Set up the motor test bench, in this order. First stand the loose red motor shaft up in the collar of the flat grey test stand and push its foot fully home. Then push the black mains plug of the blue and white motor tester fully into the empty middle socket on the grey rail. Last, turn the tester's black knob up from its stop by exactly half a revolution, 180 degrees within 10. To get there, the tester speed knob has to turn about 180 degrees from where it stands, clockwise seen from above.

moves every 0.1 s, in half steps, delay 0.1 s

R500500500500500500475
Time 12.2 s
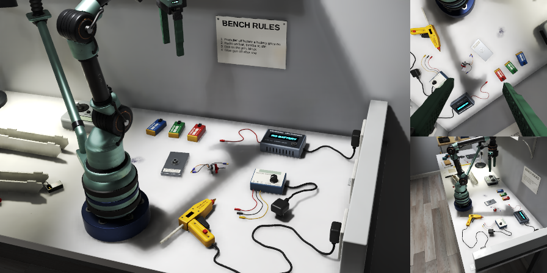C533 R472655588500600500456500590080

R504510500498490501500
R511526499497472502500
R519548496494450506500
R528564496493432508500
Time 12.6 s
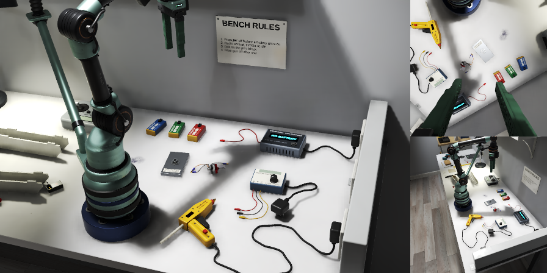C533 R474660588498600498439501580055

R532574496494420513500
R532578496496416514500
R530578497497416515500
R530578497501416518500
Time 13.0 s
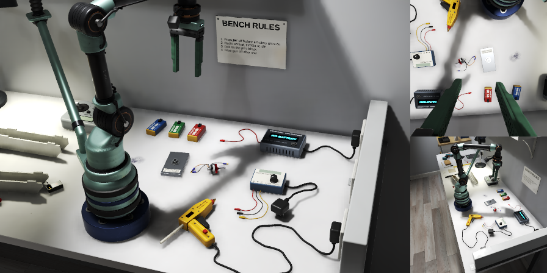C533 R481677587491599491405495532055

R530578497502414520500
R529578498503414521500
R529576498506416522500
R530576499508416523500
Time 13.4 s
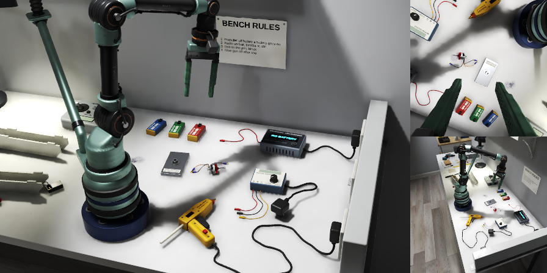C533 R488693586483597485407479471055

R530576499511416524500
R531576498512416525500
R530576497513418527500
R529576498516420528500
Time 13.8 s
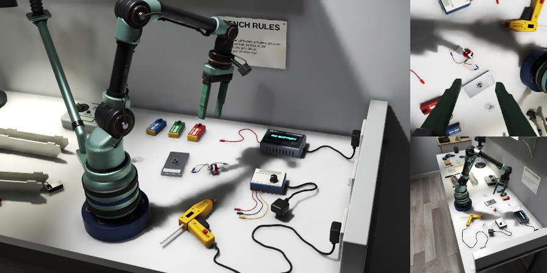C533 R495710585475595480446469422055

R524572498517426525500
R521566497516436523485
R512570493514446520500
R501582490514454517500
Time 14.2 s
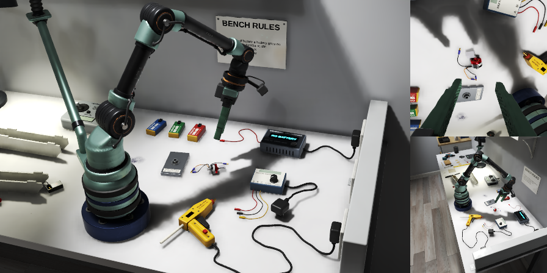C533 R499725584468592477494474404050

R493576488510470510500
R489558488505488504500
R489532493
R494512497
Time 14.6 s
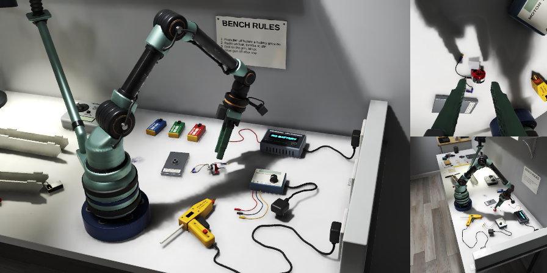C533 R497738581467591476509478403040

hold
hold
R495518496500500500495
R490534490
R489536488
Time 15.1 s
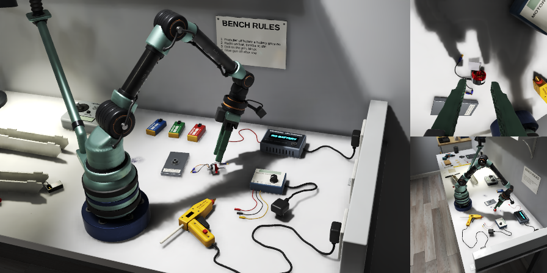C533 R497739581467591476508478403040

R491530492
R491526492
R492524493
R495514496
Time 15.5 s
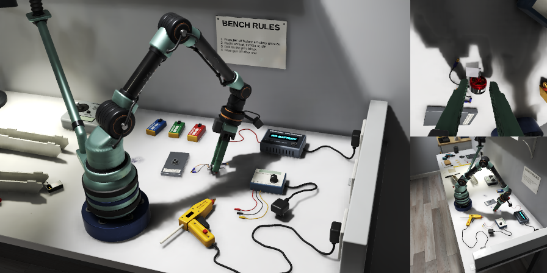C533 R495746579467591476508478403035

hold
R497504499500502500464
hold
hold
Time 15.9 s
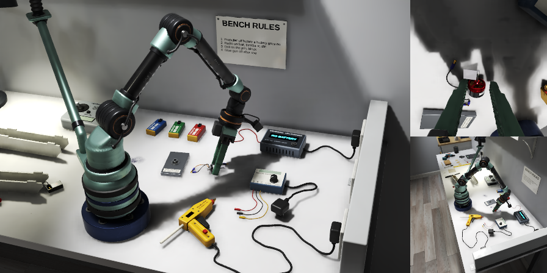C533 R495747578467591477509479403030

R496504505
hold
hold
hold
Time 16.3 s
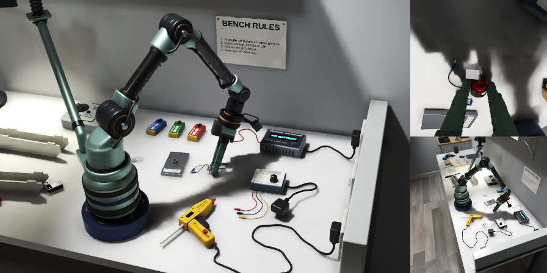C533 R494747579467591476508478403027

hold
R501486497
R501466497
R502440499500500500500
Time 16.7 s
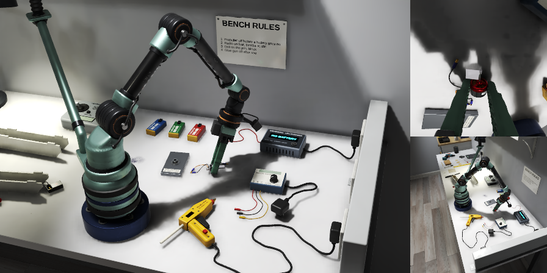C533 R494746579467591476508478403027

R498424501498502501500
R490424503488516500500
R481436504478532498500
R475454505470544496500
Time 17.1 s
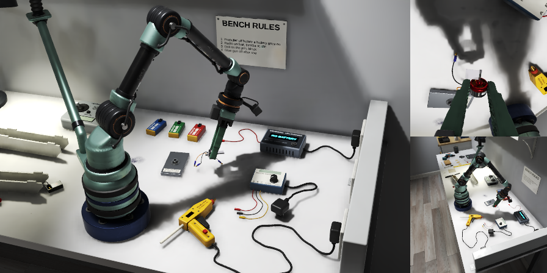C533 R493731579465590475500473404027

R472472507465550495500
R465484508458556491500
R462490506449562487500
R457494506441568481500
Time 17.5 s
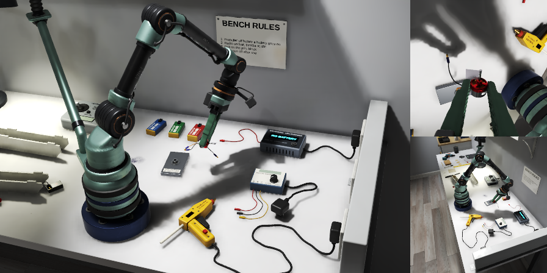C533 R486725581459584465464450422027

R456494507435568475500
R457496509434566468500
R457496506432562465500
R457496506429558460500
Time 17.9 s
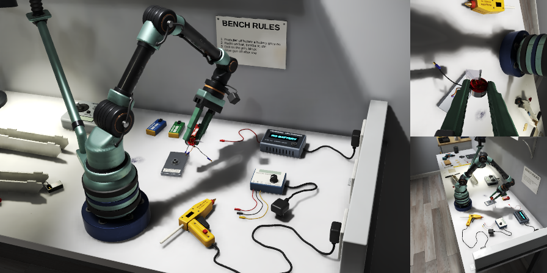C533 R476724583453572450426436478027

R458494508428554454500
R458494508428550449500
R460496507431544447500
R468496504441534453500
